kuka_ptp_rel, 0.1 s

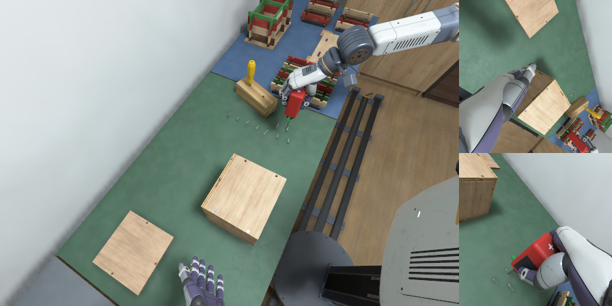R joints 42 93 -53 125 80 -42 13, 439 -342 215, -1 5 -100, 91 41 1, 33, tips 28 24 124, 19 74 126, 3 68 124, -12 65 122, -28 67 110. L joints 27 81 -34 133 93 -44 130, 432 170 289, 19 -97 -15, -36 -21 91, 28, tips 55 -104 75, 26 -140 101, 5 -153 102, -18 -144 98, -40 -123 85. Torso joints 799. Base. Camera 376 175 773, 26 -40 -88, -87 -49 -3

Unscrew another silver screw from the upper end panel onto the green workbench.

R: PTP_REL {A1 0.02, A2 0.00, A3 0.03, A4 0.12, A5 -0.13, A6 -0.07, A7 0.17}
R: GRIP(17.9)
L: PTP_REL {A1 -0.11, A2 0.19, A3 0.02, A4 0.00, A5 0.20, A6 0.19, A7 -0.20}
L: GRIP(28.5)
